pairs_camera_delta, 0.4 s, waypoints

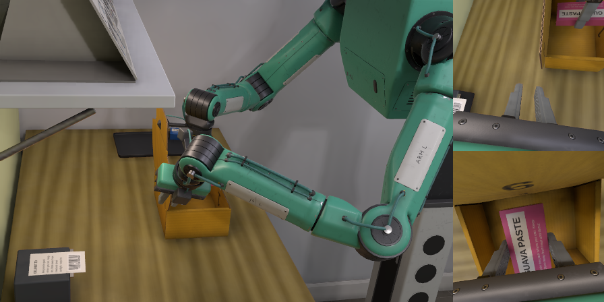R -97 71 1591, -17 90 40, -24 -43 87, 58. L -130 109 1342, -39 46 80, 92 21 33, 20. Base. Camera 862, 9 -90 -42

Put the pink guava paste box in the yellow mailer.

R: position x=+7 y=+18 z=-32 rotation rx=-0.2 ry=+0.3 rz=+0.1 grip=-1 | L: position x=+0 y=+0 z=-1
